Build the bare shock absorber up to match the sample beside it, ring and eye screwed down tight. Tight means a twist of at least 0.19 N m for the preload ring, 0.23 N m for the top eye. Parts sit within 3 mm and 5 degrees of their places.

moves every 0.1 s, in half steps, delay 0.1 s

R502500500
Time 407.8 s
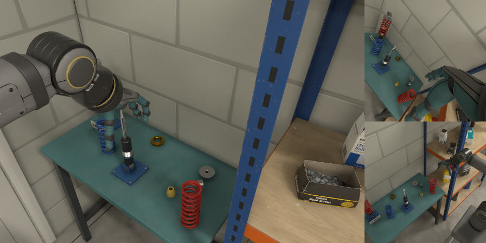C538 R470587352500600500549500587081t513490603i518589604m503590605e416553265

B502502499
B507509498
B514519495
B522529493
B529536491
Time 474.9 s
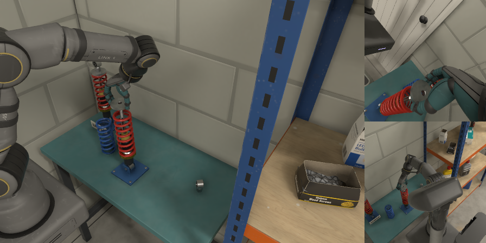C538 R450621423501600502414500551050t513509605i518570605m503571605e417555362

R502530498
R500534500
R500534500
R502530500
R502524500
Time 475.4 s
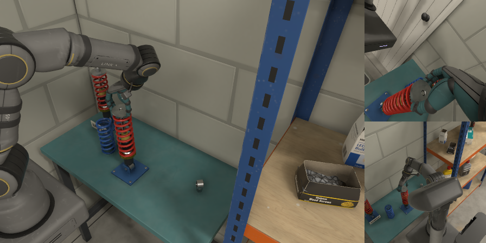C538 R450628423501600502414500551050t513509605i518570605m503571605e419555362

hold
R500508500
hold
hold
hold
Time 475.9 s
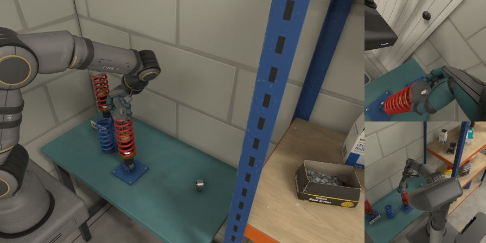C538 R450630423501600502414500551052t513507604i519571606m503572606e419556362

Rt501514498i499491499m501495499
Rt500501500i500500501m500500501
Rt500499500i500501500m500501500
Rt500499500i500502500m500502500
Rt500499500i500502499m500502499
Rt500498500i500503500m500503500
Rt500491500i500507500m500508500
Rt500492500i499507500m500507500
Rm500504500
Rt500499500
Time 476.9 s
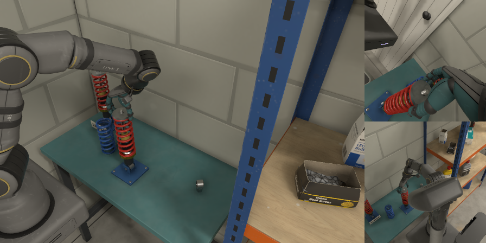C538 R450630423501600502414500551069t513499605i518579605m503580605e419556362

R502492500
R502478500
R505456497498502500500
R513436494498506498500
R537434488497510495500t500505500i500494500m500495500
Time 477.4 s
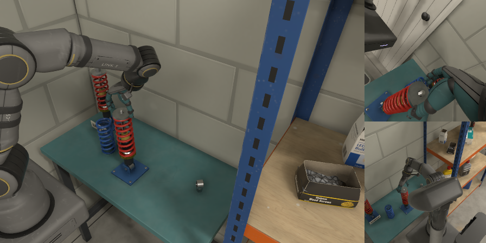C538 R451624422502600501415501552069t513498605i518580605m503580605e418555362

R571448478495518493500t500511500m500489500
R601478469493524493500t500510500i500494500m500494500
R622510463492532490500t500504500i500494500m500495500
R629538460490538490500t500499500i500498500m500499500
R627556462488542488500t500505500i500495501m500496500
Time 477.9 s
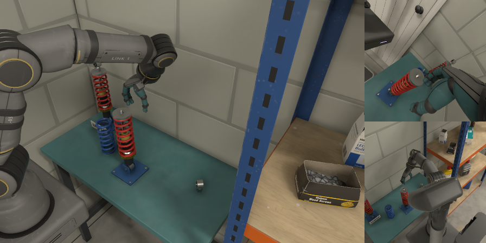C538 R470620417507600496425508566052t513507605i518572605m503572605e424557362

R620568465486544487500t500501500i500498500m500498500
R613578467484544487500t500505500i500495500m500498500
R607586470482544487500t500499500i500500499
R603594472482546489500i500501500
R596602474482546489500t500499500
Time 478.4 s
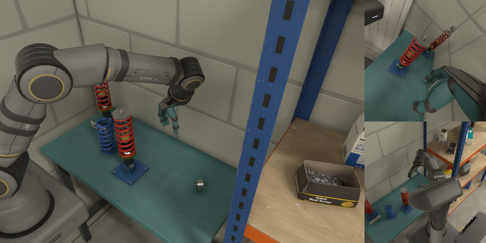C538 R493636409511598482450521584047t513510605i518569605m503569605e436565364

R590610475483546491500
R583618478483544491500
R575624481483542493500
R562628485485536495500
R546630490487532496500
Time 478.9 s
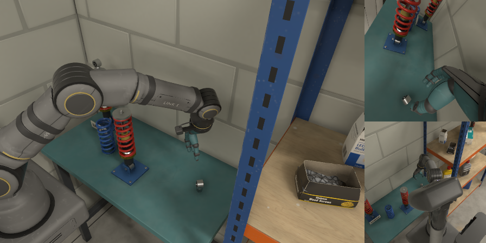C538 R509659404508594467478534592048t513509605i518570605m503569605e448577368

R532616493489524496500
R519590497492518497500
R508558501
R502530500
hold
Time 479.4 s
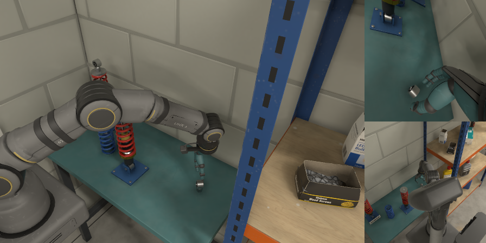C538 R514676403505592462490539592048t513509605i518570605m503569605e453587371

hold
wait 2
R500510500
R498524500
R498544500498502502500
R498556500
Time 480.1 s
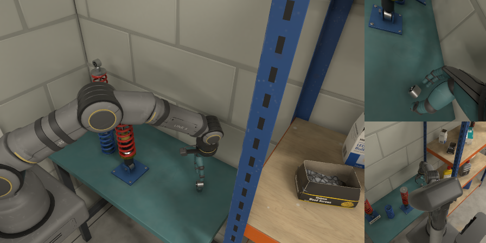C538 R513679403505592462490539592048t513509605i518570605m503569605e454589372

R498554500
R500542500500500500500
R500524500
hold
hold
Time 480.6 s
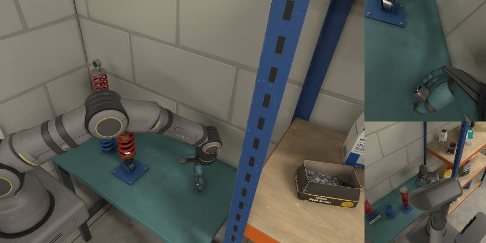C538 R513688403504592461490539591048t513509605i518570605m503569605e455593372

Rt500502500i500497500m500497500
Rt500504500i500495500m500495500
Ri500495500m500495500
Rt500504500i500495500m500495500
Rt500504500i500495500m500495500
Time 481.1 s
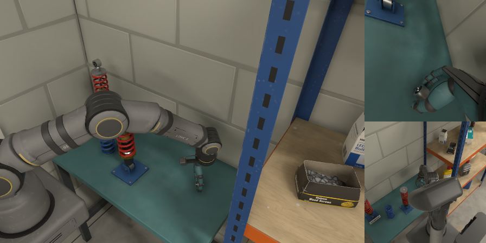C538 R513688403504592461490539591039t513513605i518565605m503564605e456593372

Rt500504500i500495500m500494500
Rt500505500i500495500m500494500
Rt500505500i500495500m500494500
Rt500505500i500495500m500494500
Rt500505500i500495500m500494500
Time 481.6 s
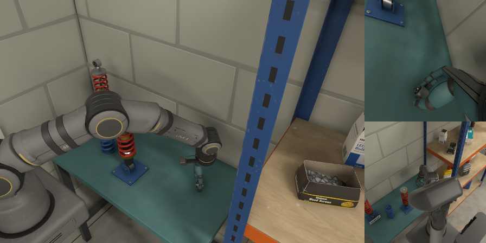C538 R513688403504592461490539591026t513518605i517557605m503556606e456593372

Rt499500499i500495500m500500499
Rt500506498i500497499m500498498
Rt501514497i500494498m500496498
Rt502521494i500490496m500493497
Rt502521494i500489496
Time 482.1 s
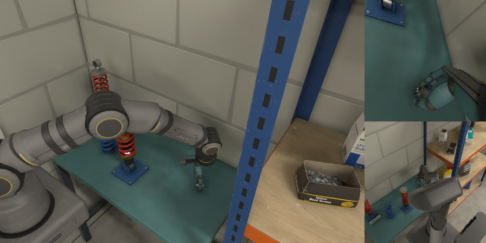C538 R513688403504592461490539591023t513520604i518556605m503556605e456593372

Rm500492497
R500498500t501519495
R500490500
R500478500
R500458500
R500444500
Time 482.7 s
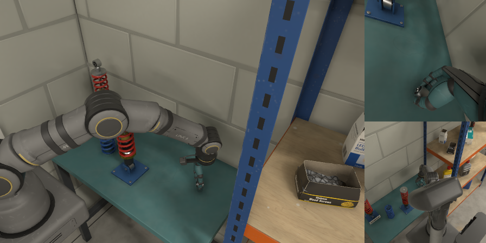C538 R513686403504592461490539591023t513520604i518555605m503555605e455592372

R500444500
R500452500
R500470500
R500484500
hold
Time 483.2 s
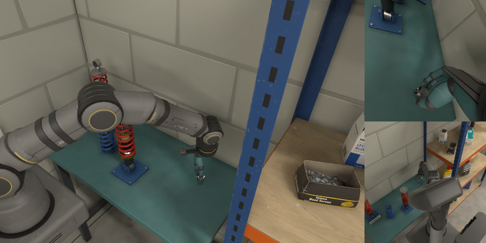C538 R513677403504592461490539591023t513520604i518555605m503555605e453587371

hold
hold
R498484502
R493468503
R481436507
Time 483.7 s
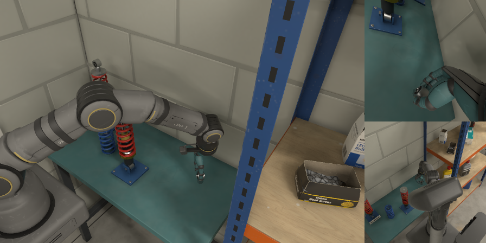C538 R513675403504592461490539591023t513520604i518555605m503555605e452586371

R463412512500502500500
R448392519
R433388523
R424388525500502502500
R418392528
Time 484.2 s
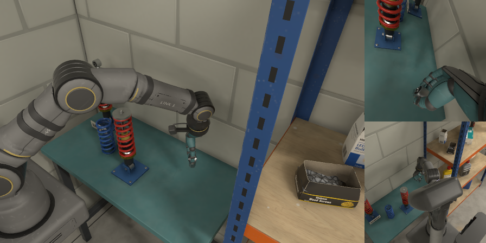C538 R503655407504592461491539592023t513520604i518555605m503555605e441571370

R413396531498504502500
R409400532
R405404532498504502500
R401406533
R398410535500504502500
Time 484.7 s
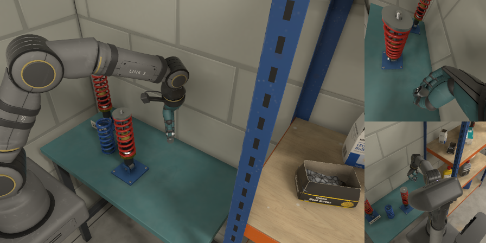C538 R484635413503592460493540591023t513520604i518555605m503555605e425559368

R396414536
R394418536
R392424538500502502500
R392432538
R396444536500502502500
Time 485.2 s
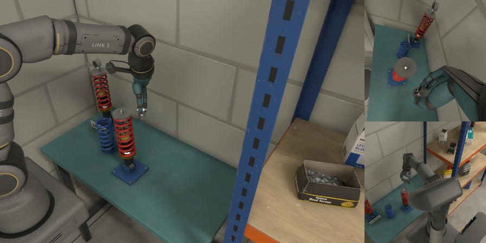C538 R462619420502592460495540592022t513520604i518555605m503555605e409553363

R415466530
R440486520
R468498510
hold
hold
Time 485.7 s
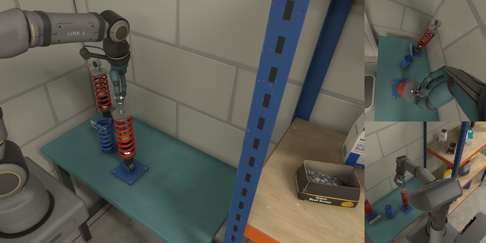C538 R450615424501592460495540591022t513520604i518555605m503555605e404552360

hold
hold
R502500500t502519494i499488496m501492498
hold
R502502500
hold
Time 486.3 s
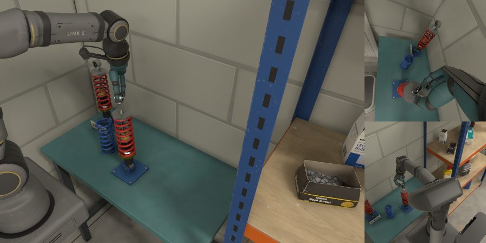C538 R450615424501592460495540592022t514520604i518555605m504555606e404552360

hold
hold
R502504500500498498500
R502510500501496496500
R502516500
R500520500501496496500
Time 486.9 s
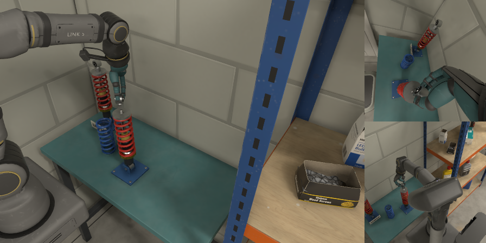C538 R450616424503592460494540592022t514520604i518555605m504555606e403552360

R500520500
R502518500
R502512500
hold
hold
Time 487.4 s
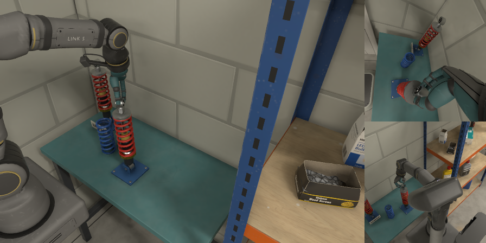C538 R450619424504592460493540592022t514520604i518555605m504555606e404552360

R502502500500510500500
R504502501500524500500
R506500499500548500500
R508500499500570500500
R509500497500588500500
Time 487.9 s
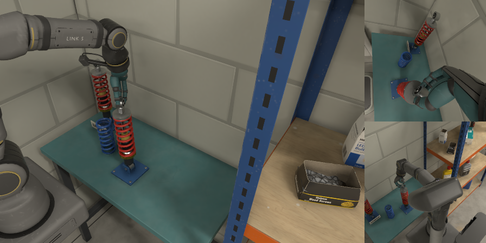C538 R451619424496592460513540591022t514520604i518555605m504555606e403552360

R509500497500598500500
R509500495500600500500
R509500495500594500500
R507500497502576500500
R505500497500556500500t500515497i499491498m500494498
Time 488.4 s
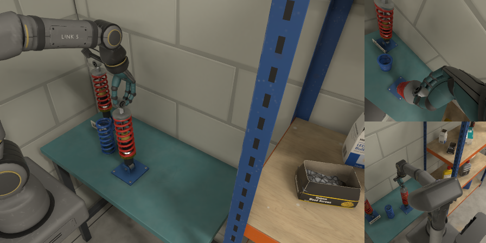C538 R451619424473592471565540565022t514520604i518555605m504555606e401551359

R502500498500532500500t500505499i500497499m500498499
R502502498t500499500i500501500m500501500
Rt500499500i500501500m500501500
Rt500498500i500502500m500502500
Rt500498500i500502500m500502500
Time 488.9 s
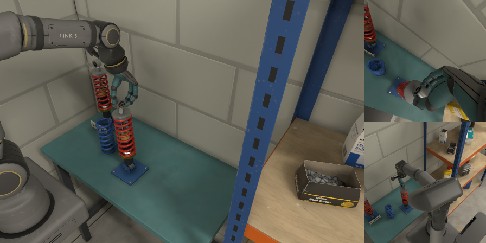C538 R451620424469592475574540555027t513518605i518557605m504557606e401551359

Rt500495500i500506500m500507500
R502498500t500490500i500512501m500512500
Ri500511500m500512499
hold
Rt499498500
Rm500501500
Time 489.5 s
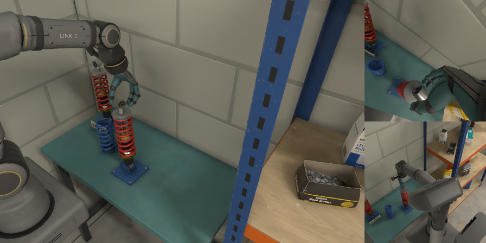C538 R451620424469592475574540555049t513508605i518569605m504570605e401551359

R502500500502500498500t500499500i500502500m500501500
R509502495505500493500t500495500i500506500m500505500
R518506491511500486500
R529510485521500475500
R540510483528500466500
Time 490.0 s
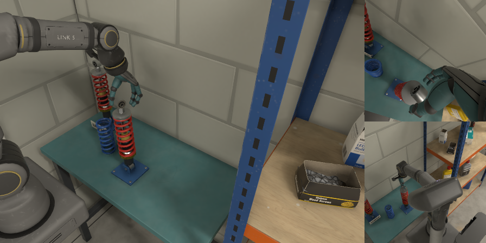C538 R454620423475595480576532557059t513504605i518575605m503575605e398551357

R546502492534500459500
R544492504534500459500
R527490517524500468500
R506492523516500480500
R494498521
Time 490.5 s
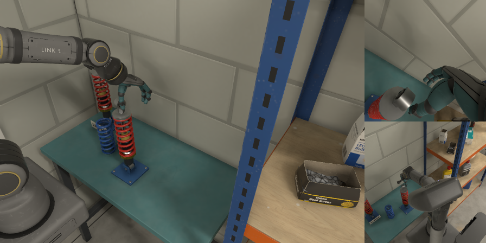C538 R461620425499600499580502560060t513503605i518576605m503576605e392551352

R489500514502496498500
R484500507500492500500
R477500504500486500500t503500500
R472500507500484500500t505500500
R471500513500482500500t507499500
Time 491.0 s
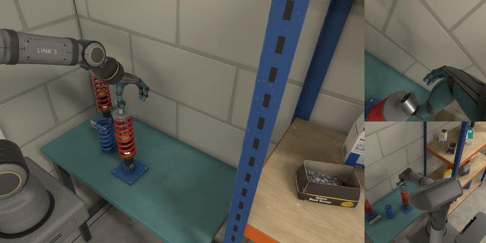C538 R458620426500600500576500565060t508503604i518576605m503576605e390551350

R474500520500482502500
R477500524500482502500t509501501
R485500530500482502500t509503501
R492502533500482500500t508505501
R500502533500480500500t505507501
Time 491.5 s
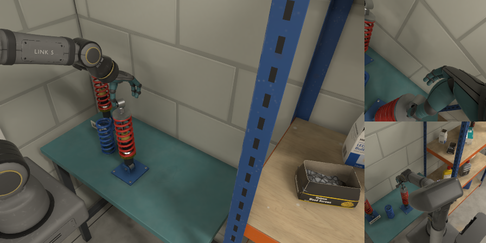C538 R453620431500600500567500574064t517499604i518576605m503576605e391551350

R507500528500480500500
R512500523500480500500t499506500
R517500517500482500500t497506500
R520500512500482500500t496505500
R522500504500480500500t495504500
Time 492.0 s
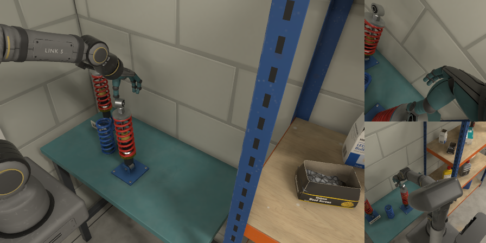C538 R455620435500600500556500583058t519505605i518576605m503576605e396551353

R521500498500480500500t494502500
R518502489500480500500t493501500
R515502484500480502500t492499500
R508502477500480502500t492497499
R500502476500480502500t493494499
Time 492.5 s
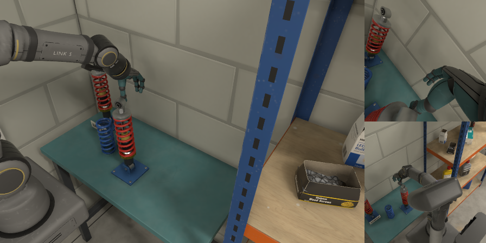C538 R458620434500600500545501589053t513510605i518576605m503576605e398551354

R492502474500480500500t495492499
R484502477500480500500t498491499
R479502482500480500500t501491500
R472500487500480500500t503491500
R468500494500482500500t505493500
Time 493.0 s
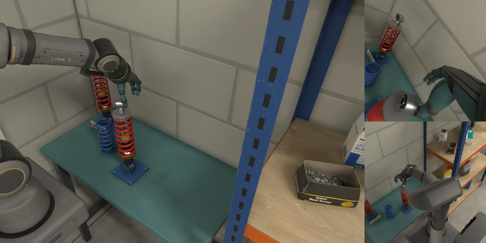C538 R456620430500600500532500595061t506502604i518576605m503576605e397551352

R467500500500482500500t507496500
R468500509500482502500t508499500
R471500515500482502500t509502501
R476500522500482502500t509504501
R481500527500480500500t507505501
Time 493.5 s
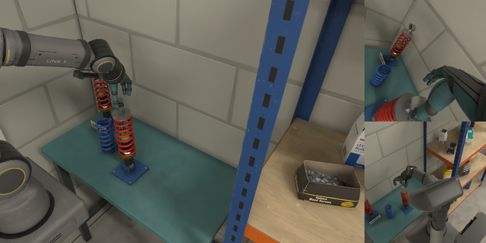C538 R450620431500600500520500598067t513496604i518576605m503576605e396551351

R489502528500480500500t504507501
R497502526500480500500t501508501
R506500525500482500500t499508501
R511500520500482500500t497508500
R518500515502482500500t496507500
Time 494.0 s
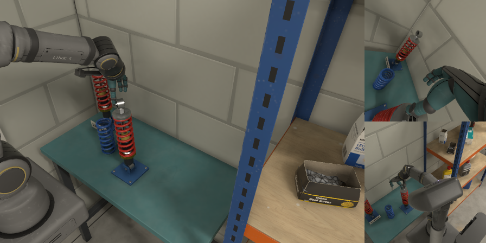C538 R448620436500600499506501600060t519503605i518576605m503576605e399551355

R521500508502480500500t494505500
R522500500500480500500t493502500
R522502492500480500500t493500500
R519502485500480500500t493498499
R514502478500480502500t493496499
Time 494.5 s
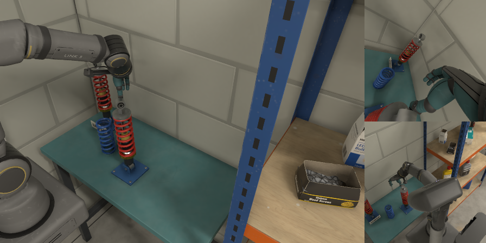C538 R452620436501600500493500600053t514510605i518576605m503576605e403551358

R509502473500480502500t495493499
R499502471500482502500t497491500
R493502470500482500500t500490500
R485502473500482500500t502490500
R478500476500480500500t505492500
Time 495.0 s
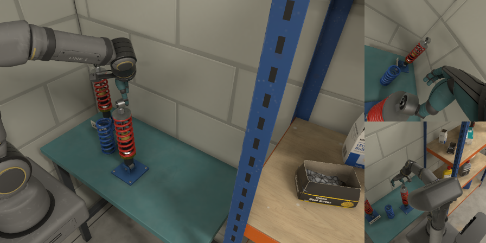C538 R452620431500600500479500598060t505503604i518576605m503576605e403551358

R473500483500480502500t508495500
R470500488500482502500t509498500
R468500498500482502500t509501500
R467500504500482500500t508503501
R471500513500482500500t507504501
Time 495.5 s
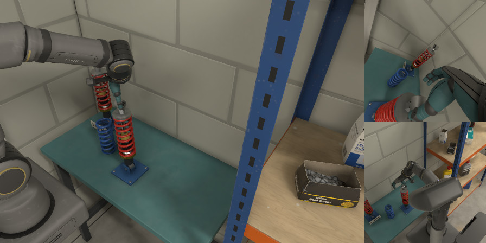C538 R446621429500600500467500594067t513496604i518576605m503576605e402551356

R477500516500482500500t504506501
R487500514t501508501
Rt499509501
Rt497508500
R502500502500498500500t496507500
